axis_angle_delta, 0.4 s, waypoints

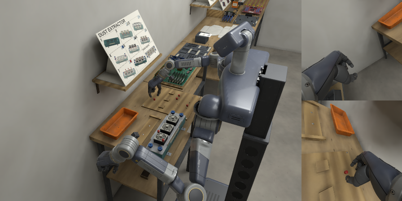R 560 -269 42, 0 1 -100, 71 70 0, 21, tips 15 22 125, 15 72 125, 6 44 74, -10 41 66, -21 39 59. L 419 464 153, -1 0 -100, -100 1 1, 11, tips 15 -29 125, 15 -65 126, 7 -44 74, -10 -40 66, -21 -39 60. Base. Camera -69 1030 1064, 36 -72 -59, -90 -45 -1

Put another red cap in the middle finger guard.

right position: 0.0 -0.2 -0.2; rotation: -0.24 -0.96 -0.17 0.1; gripper: 1.5; thumb: 0.0 0.7 0.0; index: 0.0 -0.5 0.0; middle: 0.0 0.0 0.0; ring: 0.0 0.0 0.0; little: 0.0 0.0 0.0
left position: -0.1 0.0 0.0; rotation: -0.14 -0.99 0.04 0.5; gripper: 1.0; thumb: 0.1 0.0 0.0; index: 0.0 0.0 0.0; middle: 0.0 0.0 0.0; ring: 0.0 -0.1 -0.1; little: 0.1 0.0 0.0
base: 0.0 0.0 0.0
